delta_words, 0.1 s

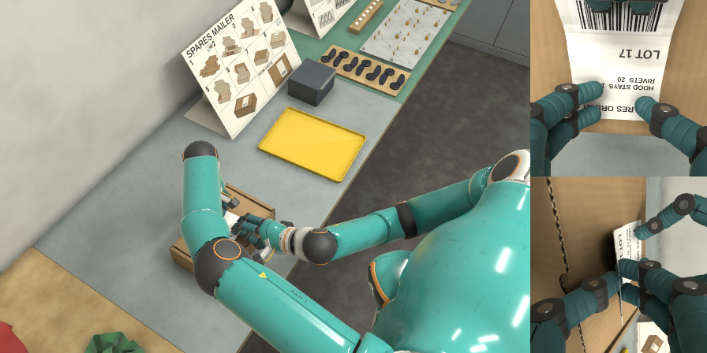R -64 984 596, -73 50 47, -41 -87 28, 0, tips 0 -5 144, 12 6 146, -12 6 146. L -135 992 641, 1 100 3, -55 3 -83, 27, tips 0 22 144, 12 -21 146, -12 -22 146. Base. Camera 1881, 0 79 61, 100 1 0

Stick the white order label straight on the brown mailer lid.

R up 2 tipaway 0t500501500i500500498m500502499 L right 1 down 12 tipright 1 close 14t500492499i500507498m500507499 B500500500
